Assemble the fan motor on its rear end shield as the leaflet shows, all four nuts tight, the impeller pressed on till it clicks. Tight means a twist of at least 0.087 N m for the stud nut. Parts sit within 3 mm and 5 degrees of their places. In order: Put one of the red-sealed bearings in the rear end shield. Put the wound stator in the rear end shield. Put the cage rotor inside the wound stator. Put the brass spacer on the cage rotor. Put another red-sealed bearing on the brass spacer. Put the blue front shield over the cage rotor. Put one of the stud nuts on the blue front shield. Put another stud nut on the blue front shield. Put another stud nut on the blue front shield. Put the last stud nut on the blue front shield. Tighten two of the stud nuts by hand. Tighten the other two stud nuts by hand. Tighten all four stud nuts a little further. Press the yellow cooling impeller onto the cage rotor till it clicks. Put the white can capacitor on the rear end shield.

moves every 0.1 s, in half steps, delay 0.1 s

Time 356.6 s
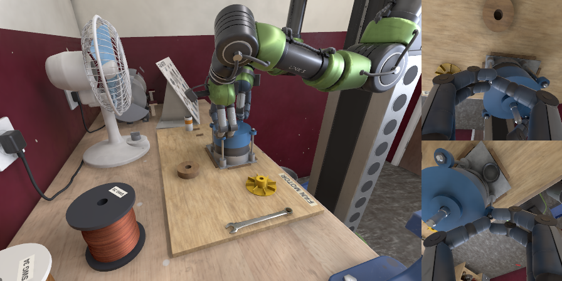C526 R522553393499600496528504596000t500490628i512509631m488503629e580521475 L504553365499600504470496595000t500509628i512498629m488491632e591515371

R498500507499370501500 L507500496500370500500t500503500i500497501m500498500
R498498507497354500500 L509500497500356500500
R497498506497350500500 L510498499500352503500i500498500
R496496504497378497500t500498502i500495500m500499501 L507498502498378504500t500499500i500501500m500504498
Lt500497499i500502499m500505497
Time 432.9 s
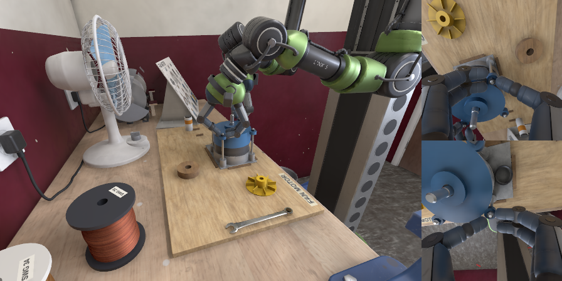C526 R521553394501600495479505598009t500486629i512513630m488513630e577520473 L506553364494600501401494509009t500514629i512487630m488488630e608521378

R501502501i500496501m500496501 L503502500i500504501m500504501
Rt500497503i500502502m500497502 Lt500503502i500503501m500498501
Rm500496500 Li500504500
Rt500502499i500497499m500498499 Lt500491494i500507495m500508495
Rt500504498m500499498 Lt500485490i500510493m500513493
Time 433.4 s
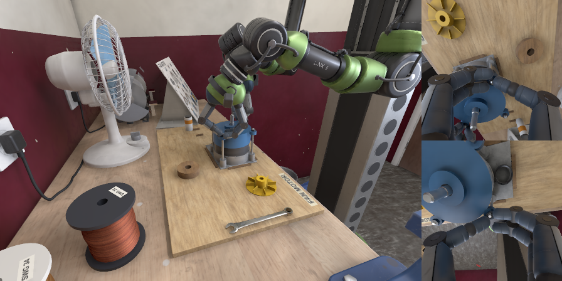C526 R521554394501600495479505598003t500489629i512511631m488507631e577520473 L506554364494600501401494509002t500511628i512494630m488490630e608521378

Ri500496498 Lt500488493i500506495m500510495
R501500501500502500500t500503499 L501500501500502500500m500511495
R503500500500516500500i500496498m500499500 L501500501500514500500t500488492i500502499m500512494
R501500499500530500500t500504498 L501500501500530500500i500503499
R501500499500540500500i500495498m500498500 L501500501500542500500t500487491m500513493
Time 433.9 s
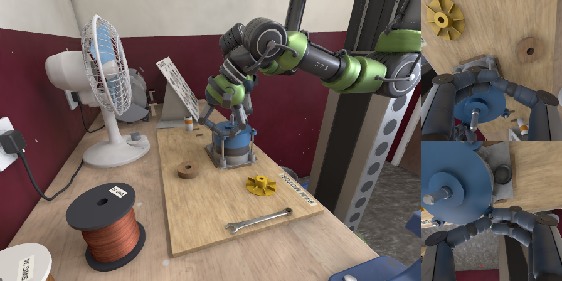C526 R521554394500600495484505599000t500491628i512509631m488506629e577520473 L505554364495600501401495513000t500508628i512499626m488490630e608520378

R501500499500542500500t500505497i500495497m500498499 L500500503500544500500
R501500499500532500500i500494497 L501500501500532500500i500504497m500514492
Rt500506497i500493496m500498499 Lt500486490
R501500501 L503500503
Lt500485490i500505497m500516491
